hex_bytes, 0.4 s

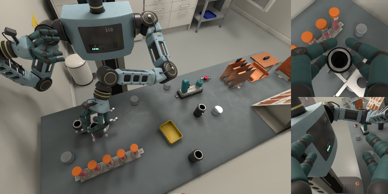R -337 354 480, 90 16 41, 35 29 -89, 85, tips 19 -51 131, 19 51 131, -19 51 131, -19 -51 131. L -196 543 216, -31 70 -64, -90 1 44, 11, tips 19 17 128, 19 -11 126, -19 -29 131, -19 29 131. Base. Camera 1541, 3 82 57, 100 -4 0

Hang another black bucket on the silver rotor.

8028028048008008003DA8008008008008008008008008008008008007FC8067FD800800800E69800800800800800800800800800800800800800800800
